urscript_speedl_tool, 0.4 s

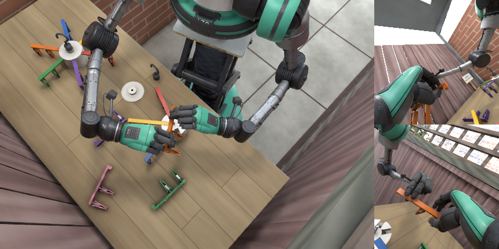R -68 816 250, 59 81 -8, 79 -59 -19, 25, tips 16 28 125, 23 69 126, 5 68 126, -10 40 66, -21 39 60. L -39 814 335, -92 38 12, 37 92 -8, 3, tips 14 -40 123, 21 -58 126, 3 -58 126, -9 -40 66, -21 -39 60. Base. Camera 1023, 0 94 35, 100 0 0

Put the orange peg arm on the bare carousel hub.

speedl(in_tool([0.000, 0.000, 0.000, 0.00, 0.00, 0.00]), a=5) # right
rq_move(233) # right
set_thumb([0.000, 0.000, 0.000]) # right
set_index([-0.002, -0.019, -0.002]) # right
set_middle([0.001, -0.015, -0.003]) # right
set_ring([0.000, 0.000, 0.000]) # right
set_little([0.000, 0.000, 0.000]) # right
speedl(in_tool([0.000, 0.000, 0.000, 0.00, 0.00, 0.00]), a=5) # left
rq_move(255) # left
set_thumb([0.000, 0.000, 0.000]) # left
set_index([0.000, 0.000, 0.000]) # left
set_middle([0.000, 0.000, 0.000]) # left
set_ring([0.000, 0.000, 0.000]) # left
set_little([0.000, 0.000, 0.000]) # left
set_base([0.000, 0.000, 0.000])
